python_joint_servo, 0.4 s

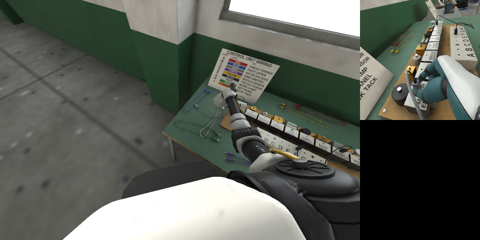R joints 30 23 54 138 83 -34, 497 -555 105, 43 -60 -67, -75 -65 10, 2, tips 16 35 124, 16 59 126, 7 45 63, -10 43 55, -22 42 51. Torso joints 433. Base. Head -12 57. Camera 61 -20 762, 52 -11 -84, -21 -98 0
arm.servo_j([0.526, 0.402, 0.950, 2.410, 1.450, -0.586])
arm.gripper.move(0.002)
arm.move_thumb(0.016, 0.035, 0.124)
arm.move_index(0.016, 0.059, 0.126)
arm.move_middle(0.007, 0.045, 0.063)
arm.move_ring(-0.010, 0.043, 0.055)
arm.move_little(-0.022, 0.042, 0.051)
torso.move(0.433)
base.move(0.000, 0.000, 0.000)
head.move(-0.215, 1.002)

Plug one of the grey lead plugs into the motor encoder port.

arm.servo_j([0.575, 0.407, 0.827, 2.387, 1.351, -0.487])
arm.gripper.move(0.000)
arm.move_thumb(0.017, 0.046, 0.121)
arm.move_index(0.017, 0.048, 0.122)
arm.move_ring(-0.010, 0.043, 0.056)
